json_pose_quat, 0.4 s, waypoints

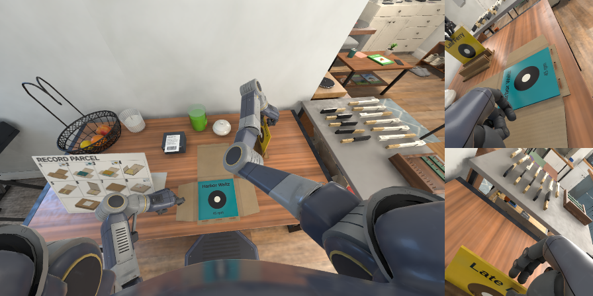R 615 -278 191, 0 0 -100, -1 -100 0, 14, tips 15 32 125, 24 61 125, 6 62 125, -10 40 66, -21 39 59. L 274 187 77, 3 -9 -100, -34 94 -9, 27, tips 16 -18 106, 16 -76 108, 6 -43 74, -10 -40 66, -22 -39 60. Base. Camera 105 -6 743, 57 -5 -82, -9 -100 0
{"right": {"position": [0.615, -0.278, 0.191], "rotation": [0.001, 1.000, -0.003, -0.001], "gripper": 0.014, "thumb": [0.015, 0.032, 0.125], "index": [0.024, 0.061, 0.125], "middle": [0.006, 0.062, 0.125], "ring": [-0.010, 0.040, 0.066], "little": [-0.021, 0.039, 0.059]}, "left": {"position": [0.274, 0.187, 0.077], "rotation": [0.007, -0.174, 0.984, -0.045], "gripper": 0.027, "thumb": [0.016, -0.018, 0.106], "index": [0.016, -0.076, 0.108], "middle": [0.006, -0.043, 0.074], "ring": [-0.010, -0.040, 0.066], "little": [-0.022, -0.039, 0.060]}, "base": [0.000, 0.000, 0.000]}

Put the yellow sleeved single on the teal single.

{"right": {"position": [0.615, -0.278, 0.184], "gripper": 0.000, "thumb": [0.015, 0.040, 0.125], "index": [0.024, 0.054, 0.125], "middle": [0.006, 0.054, 0.125]}, "left": {"index": [0.016, -0.077, 0.107], "ring": [-0.010, -0.040, 0.065], "little": [-0.021, -0.039, 0.060]}}
